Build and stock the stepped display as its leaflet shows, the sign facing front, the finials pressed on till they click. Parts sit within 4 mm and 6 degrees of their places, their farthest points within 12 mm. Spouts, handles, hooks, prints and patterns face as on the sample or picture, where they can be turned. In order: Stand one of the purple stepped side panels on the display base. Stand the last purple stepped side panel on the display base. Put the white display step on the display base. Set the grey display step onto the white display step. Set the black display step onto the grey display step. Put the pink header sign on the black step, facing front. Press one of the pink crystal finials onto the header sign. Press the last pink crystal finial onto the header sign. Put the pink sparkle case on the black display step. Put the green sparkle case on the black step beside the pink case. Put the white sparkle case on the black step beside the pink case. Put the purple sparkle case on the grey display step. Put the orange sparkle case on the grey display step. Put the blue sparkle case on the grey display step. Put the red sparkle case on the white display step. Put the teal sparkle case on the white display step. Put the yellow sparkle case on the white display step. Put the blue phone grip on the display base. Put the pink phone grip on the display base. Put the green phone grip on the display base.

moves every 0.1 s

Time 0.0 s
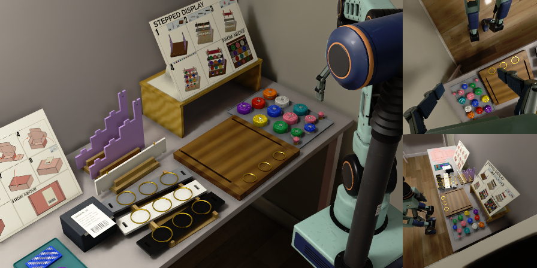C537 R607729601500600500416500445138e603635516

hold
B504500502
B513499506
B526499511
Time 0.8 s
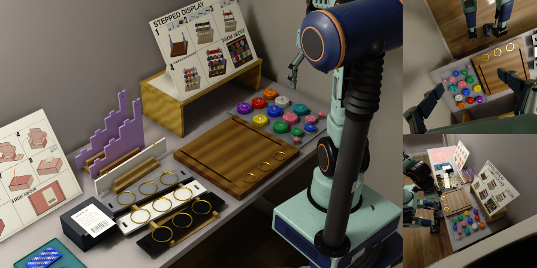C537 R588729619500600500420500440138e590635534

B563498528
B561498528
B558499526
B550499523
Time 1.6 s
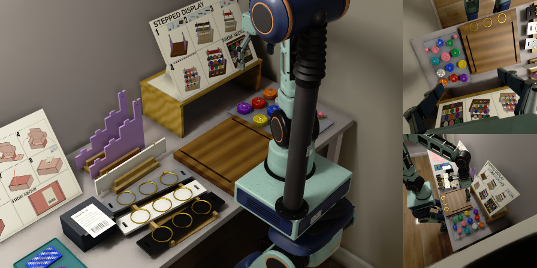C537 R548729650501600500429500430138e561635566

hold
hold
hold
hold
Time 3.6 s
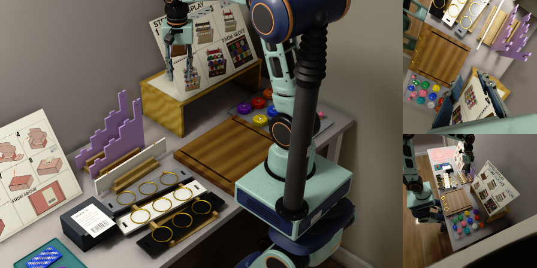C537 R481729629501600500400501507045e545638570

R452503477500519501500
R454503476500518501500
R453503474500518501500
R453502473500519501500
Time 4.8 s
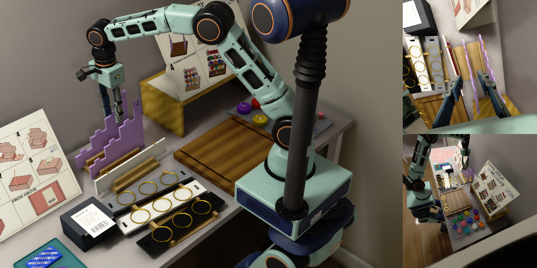C537 R431748602501600500427500569045e510656570

R498519499
R500510500
hold
hold
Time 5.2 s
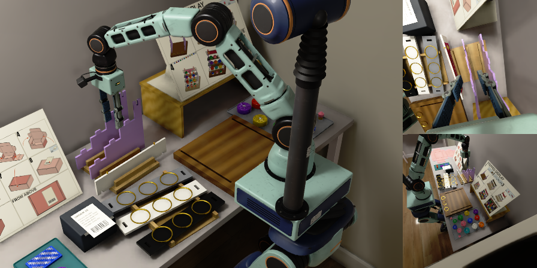C537 R430752601500600501427500568045e509657570

hold
hold
R500509500500501500483
R500520500
R500532499
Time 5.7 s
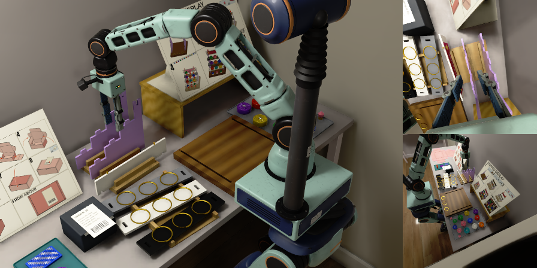C537 R431756601500600500428500569045e508658571

R499537499500501500500
R499538500
R500535500
R501528500
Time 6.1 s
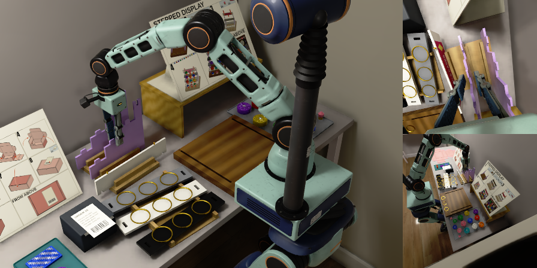C537 R430773601501600500428500570028e503663572

R500518500
R500509500
hold
R500500500
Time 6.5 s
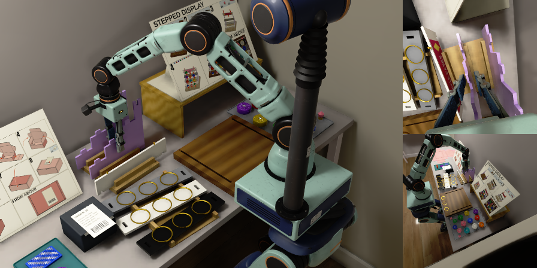C537 R430778601500600500428500570028e502664572

R500500500500500500472
hold
hold
hold
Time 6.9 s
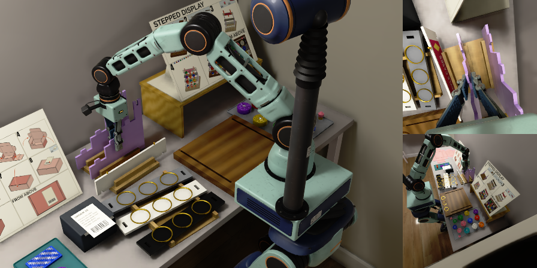C537 R430778601500600500428500570006e502664572

hold
hold
hold
hold
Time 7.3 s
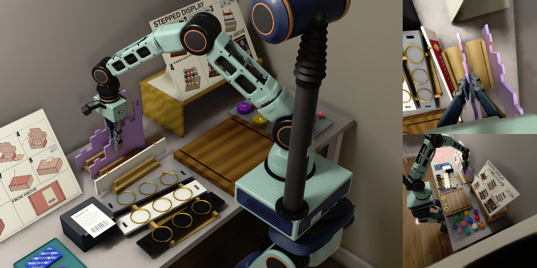C537 R430778601500600500428500570006e502664572

hold
hold
R500491500
R500482500
R500474500
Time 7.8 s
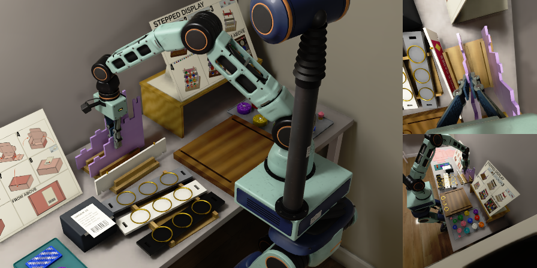C537 R430774601500600500428500570006e503663572

R501471500
R506463500500498499500
R513457501500495500500e521481499
R525460502500491500500e530475499
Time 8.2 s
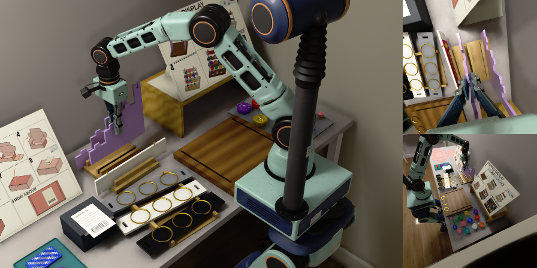C537 R433759601500600500426500567006e509656571

R537469503500488499500
R547481503501485499500
R552494503501483499500
R555503503501482499500
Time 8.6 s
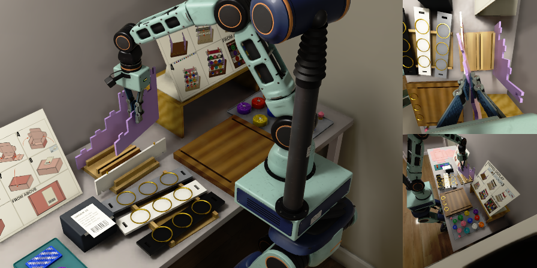C537 R452751602500600502413499549006e526645568

R554507504500482499500
R554509504500482499500
R553509506501482499500
R554509508501482498500
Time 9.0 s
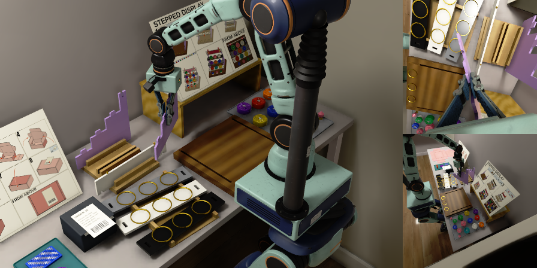C537 R476755604499600502403499523006e541638564

R553509510501482499500
R552509514501482499500
R551508516501482499500
R550509519501481499500
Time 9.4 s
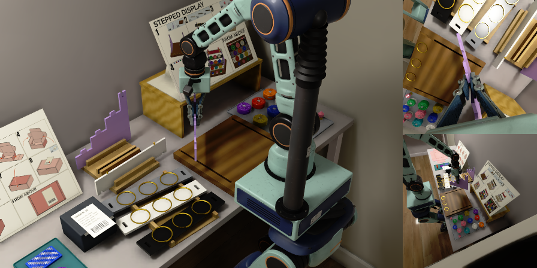C537 R499759609499600503400499496006e552635561

R548509522501481500500
R547509526502481500500
R546508527502482499500
R544508528501482499500
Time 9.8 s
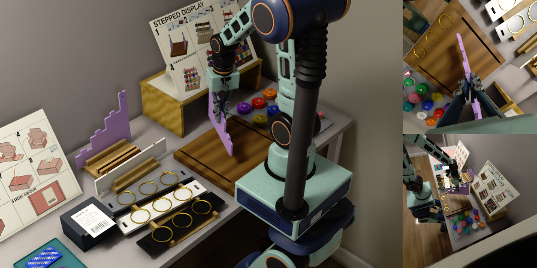C537 R520763619497600504405499468006e557634561

R544509530501482500500
R544509531502482500500
R544508530502482499500
R540508527502484499500
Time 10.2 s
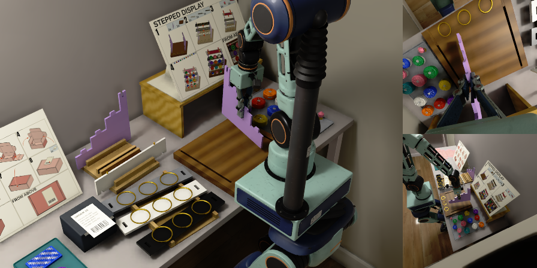C537 R537767630496600504416499446006e558636568

R534507524502486500500
R525504517501489500500
R516502511501493500500
R508501505
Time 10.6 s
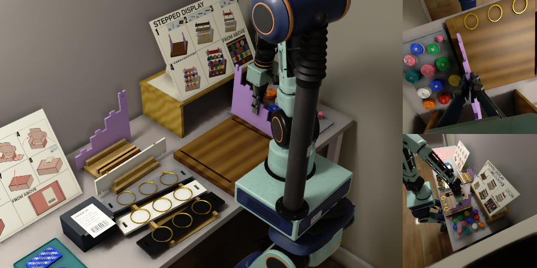C537 R551770640495600504428499430006e559637575

hold
hold
R499498500500499500500
hold
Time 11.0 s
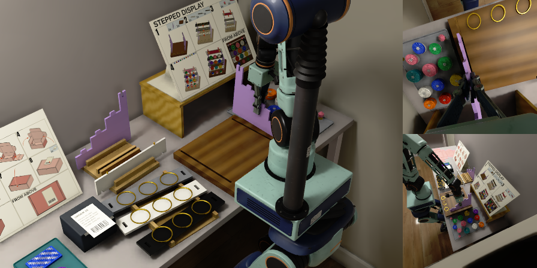C537 R552770640495600504429500430006e559637575

hold
hold
R499501500
R499503499
R499503498
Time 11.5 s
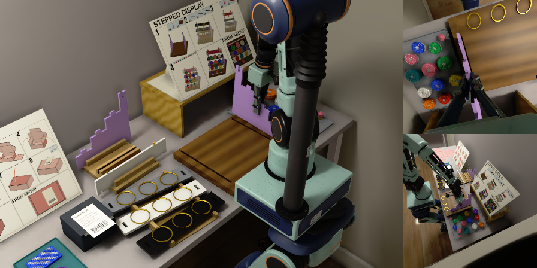C537 R552771640495600504429500430006e559638576

R499503498501500500500
R499503499
R499503499
R500503499500499501500
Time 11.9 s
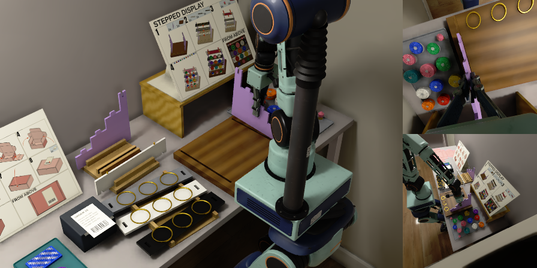C537 R551773639495600505429500430006e559638576

R500504500
R500504500
R500503500
R502501498
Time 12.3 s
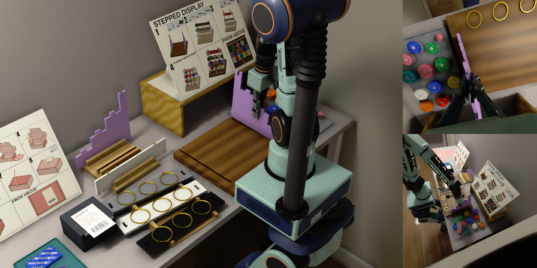C537 R551775639495600505430500429006e559638578

R503501497
R502503497499501499500
R501505498498501498500
R500507499497500497500
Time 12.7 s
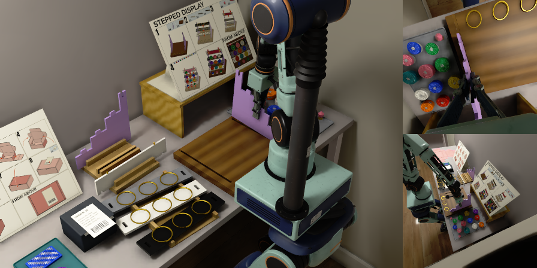C537 R552775639495600505429500430006e559638578

R500507499
R500507500498500498500
R500507500
R499507500498500499500
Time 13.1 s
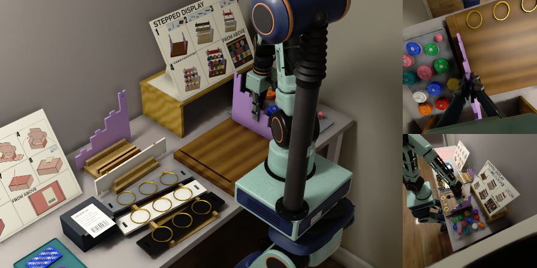C537 R551777639497600503429500429006e557640581

R500506500498500499500
R500506500499500499500
R500506499
R500506499500500500500
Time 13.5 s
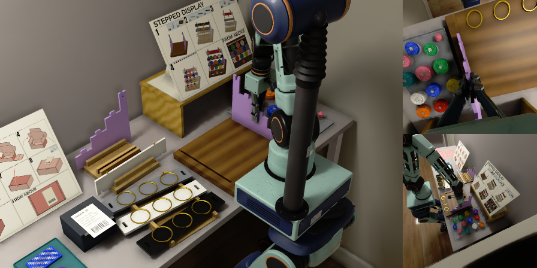C537 R551779640499600501429500429006e556641583

R500506500
R500506500
R500506500500500499500
R499507500
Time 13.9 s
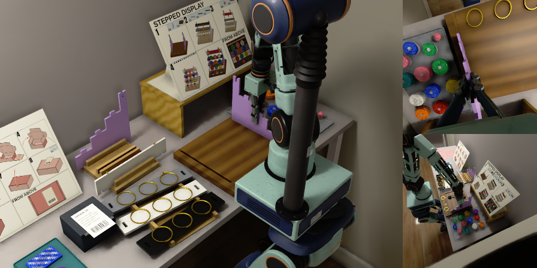C537 R551781640499600501429500429006e555642585

R500507500
R500499500
hold
hold
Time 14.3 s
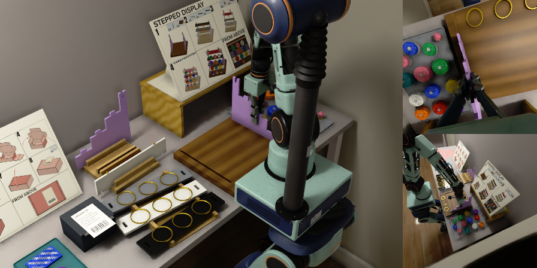C537 R551781640500600501429500429006e555642585

hold
hold
hold
R500500500500500500524
hold
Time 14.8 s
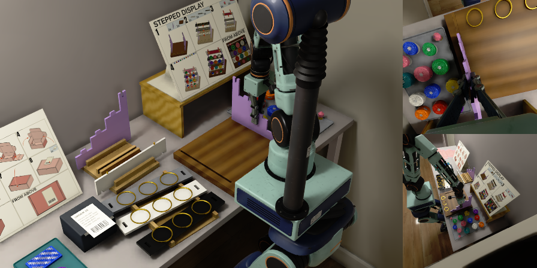C537 R551781640500600501429500429012e555642585

hold
hold
hold
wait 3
R500492499
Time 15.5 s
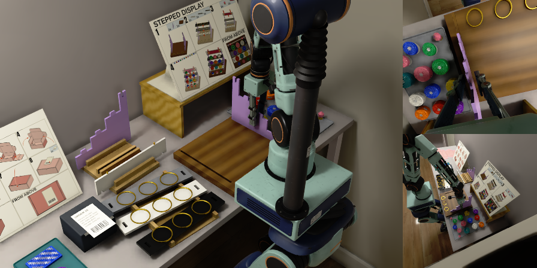C537 R551781640500600501429500429030e555642585

R500484499
R500480500
R500479501499500500515
R500478500
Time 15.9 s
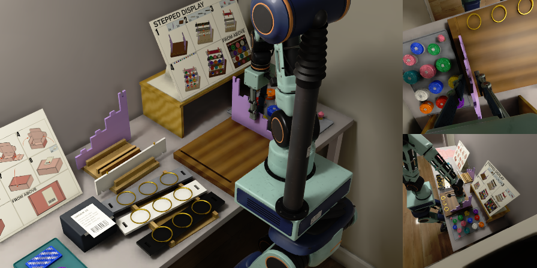C537 R551773640500600500429500429030e556639579

R499477499
R496471499500501500500
R492465499500503501500
R482461497500506501500
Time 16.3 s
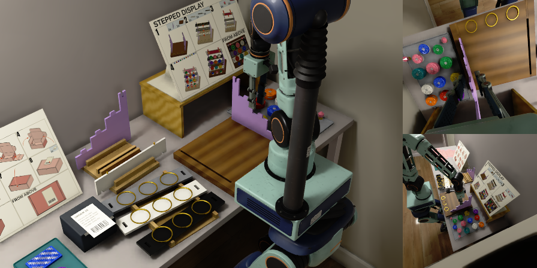C537 R549760640500600501428500431035e559636570

R471463494500509500500
R461470492499513499500
R455479490499515500500
R452485490499516500500
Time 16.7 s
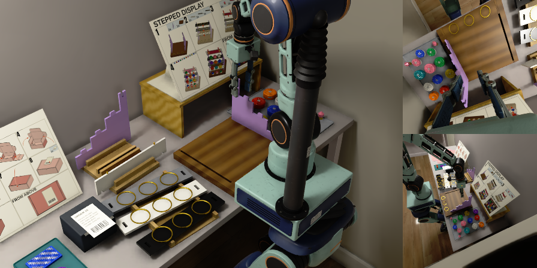C537 R533747637500600501416501445045e559635563

R450486490499516500500
R450487490500517501500
R450487490500517501500
R450488489500517501500
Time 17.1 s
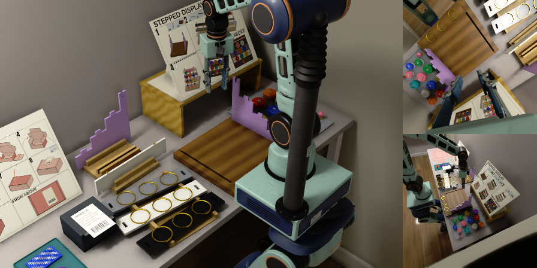C537 R512740632500600501405501467045e555635564

R449490490499517500500
R449491489499517500500
R450493490500517501500
R449494489500517501500
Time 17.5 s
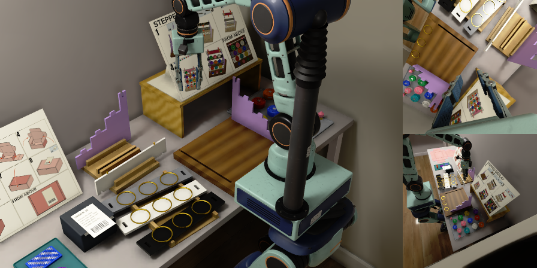C537 R489736628501600500400501493045e546637568

R450496490500517501500
R449498490500517501500
R449500489500517501500
R448502489500517500500
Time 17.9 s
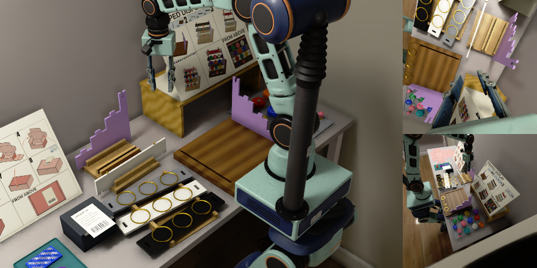C537 R467735624500600500402500519045e534642572

R448504489500517500500
R449505490500517501500
R450505490501517501500
R450505489501517501500
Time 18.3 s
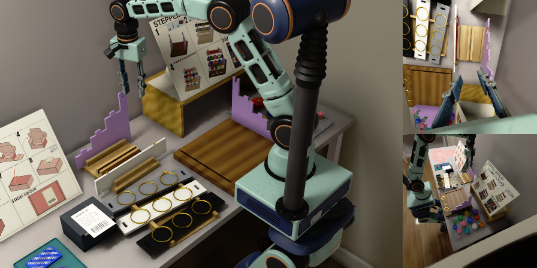C537 R444737620501600500410501544045e518652575

R449506489500517501500
R451509490500516501500
R456515491501514501500
R467522493501510501500
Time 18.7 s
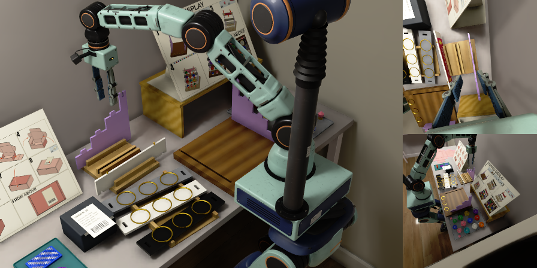C537 R425740616501600500422501562045e501667576

R478527496500507501500
R490525499
R496518500500501501500
R500508500
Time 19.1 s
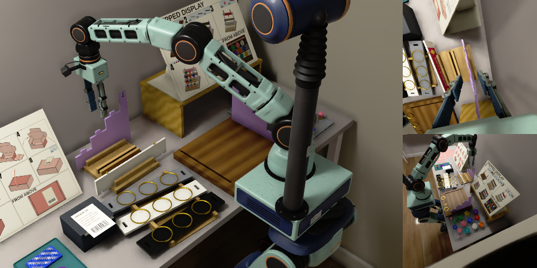C537 R417751615501600500428501569045e496674577

R500503500
hold
hold
R501510500500500500483
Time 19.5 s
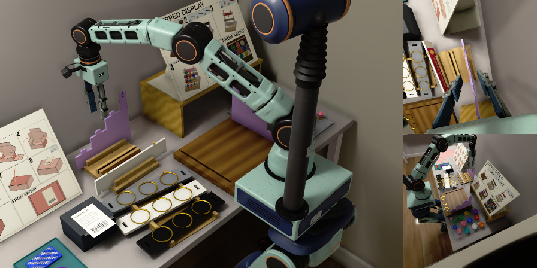C537 R417752615500600500428500569045e496673577

R501521499
R500531499501501500500
R500537499
R500539500
